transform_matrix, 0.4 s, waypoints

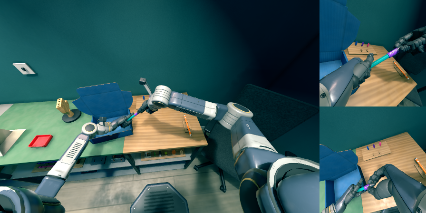R 504 71 1019, -2 72 -69, 79 -41 -46, 5, tips 16 36 124, 24 55 126, 6 57 126, -10 41 57, -21 40 52. L 481 121 904, -19 -85 -49, -98 18 7, 0, tips 54 -100 78, 23 -46 58, 5 -44 53, -12 -41 49, -29 -39 52. Base. Head -5 48. Camera 112 -6 1484, 67 -6 -74, -9 -100 0
right matrix: 0.616 0.787 -0.021 0.504 0.553 -0.414 0.723 0.071 0.560 -0.457 -0.690 1.019; gripper: 0.005; thumb: 0.016 0.036 0.124; index: 0.024 0.055 0.126; middle: 0.006 0.057 0.126; ring: -0.010 0.041 0.057; little: -0.021 0.040 0.052
left matrix: -0.024 -0.982 -0.190 0.481 -0.498 0.177 -0.849 0.121 0.867 0.074 -0.493 0.904; gripper: 0.000; thumb: 0.054 -0.100 0.078; index: 0.023 -0.046 0.058; middle: 0.005 -0.044 0.053; ring: -0.012 -0.041 0.049; little: -0.029 -0.039 0.052
base: 0.000 0.000 0.000
head: -0.088 0.837

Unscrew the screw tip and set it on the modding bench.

right matrix: -0.159 0.987 -0.023 0.503 0.674 0.126 0.728 0.070 0.721 0.100 -0.685 1.019; gripper: 0.000; thumb: 0.016 0.053 0.118; index: 0.022 0.047 0.122; middle: 0.006 0.047 0.122; ring: -0.010 0.043 0.056; little: -0.021 0.042 0.051
left matrix: -0.025 -0.981 -0.190 0.482 -0.497 0.177 -0.849 0.120 0.867 0.073 -0.493 0.905; index: 0.023 -0.047 0.055; middle: 0.005 -0.046 0.052; ring: -0.012 -0.043 0.046; little: -0.029 -0.039 0.049
head: -0.087 0.836
